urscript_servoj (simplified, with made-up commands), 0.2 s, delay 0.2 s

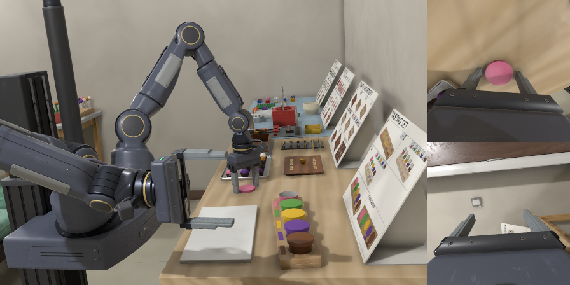R joints 107 41 80 136 149 43 -129, 459 -390 261, 100 -7 0, 0 0 -100, 110. L joints 21 31 -4 116 -35 29 -35, 372 346 13, 0 0 -100, -64 -77 0, 76. Torso joints 487. Base. Camera 626 -1135 520, -22 95 -22, 97 21 -9
right: servoj([1.8607, 0.7100, 1.3947, 2.3691, 2.5967, 0.7455, -2.2441])
right: rq_move(1)
left: servoj([0.3676, 0.5346, -0.0757, 2.0295, -0.6061, 0.5064, -0.6029])
left: rq_move(78)
set_torso([0.487])
set_base([0.000, 0.000, 0.0000])

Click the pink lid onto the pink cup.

left: servoj([0.3672, 0.5329, -0.0759, 2.0297, -0.6065, 0.5077, -0.6028])
left: rq_move(136)
